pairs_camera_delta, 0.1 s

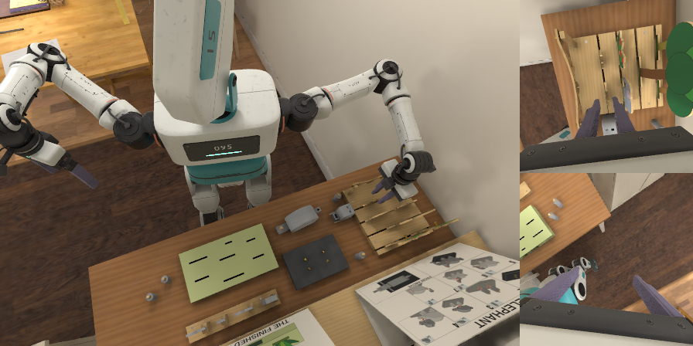R -540 8 771, -3 44 90, -94 -31 13, 128. L 442 86 994, -3 45 89, 37 84 -41, 30. Base. Camera 1008, 3 -44 -90

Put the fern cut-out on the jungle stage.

L: position x=+0 y=+7 z=+6 rotation rx=+2.6 ry=-0.7 rz=+0.4 | base forward=+0 left=+0 turn_left=+0.0
